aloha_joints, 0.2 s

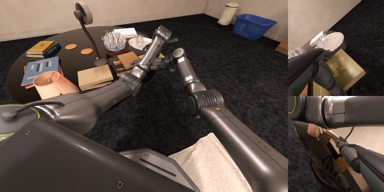R joints 69 -12 34 62 -77 -76, 695 247 -18, -4 39 -92, -17 90 40, 35, tips 66 124 89, 32 171 115, 5 183 121, -21 173 115, -47 147 101. L joints 59 8 67 -17 -98 43, 852 246 18, 0 3 -100, -77 -63 -2, 114, tips 16 9 147, 28 -149 136, 3 -131 149, -18 -128 145, -44 -143 105. Torso joints 178. Camera 126 30 483, 59 25 -77, 38 -92 0
[1.032, 0.139, 1.163, -0.298, -1.713, 0.759, 1.00, 0.016, 0.009, 0.147, 0.028, -0.149, 0.136, 0.003, -0.131, 0.149, -0.018, -0.128, 0.145, -0.044, -0.143, 0.105, 1.207, -0.217, 0.590, 1.089, -1.349, -1.327, 0.31, 0.066, 0.124, 0.089, 0.032, 0.171, 0.115, 0.005, 0.183, 0.121, -0.021, 0.173, 0.115, -0.047, 0.147, 0.101, 0.178]

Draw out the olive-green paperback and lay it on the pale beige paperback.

[1.074, 0.136, 1.112, -0.298, -1.704, 0.770, 1.00, 0.011, -0.020, 0.151, 0.028, -0.148, 0.136, 0.005, -0.114, 0.152, -0.017, -0.109, 0.149, -0.043, -0.143, 0.105, 1.212, -0.219, 0.583, 1.069, -1.352, -1.320, 0.18, 0.066, 0.124, 0.089, 0.032, 0.170, 0.116, 0.005, 0.175, 0.130, -0.021, 0.173, 0.115, -0.048, 0.147, 0.101, 0.178]
